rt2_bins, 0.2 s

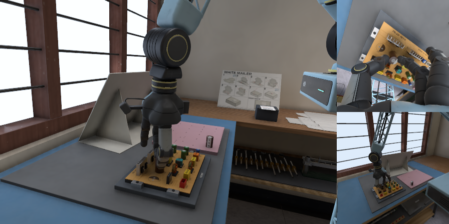R 544 318 79, 4 -8 -100, 55 -83 9, 18, tips 0 -21 175, 30 94 176, 0 21 177, -30 94 176. Base. Camera 346 827 330, 33 -92 -23, -94 -35 6

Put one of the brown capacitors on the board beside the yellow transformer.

0 128 128 131 128 128 128 247 128 114 133 128 128 128 128 148 137 128 128 128 128 128 128
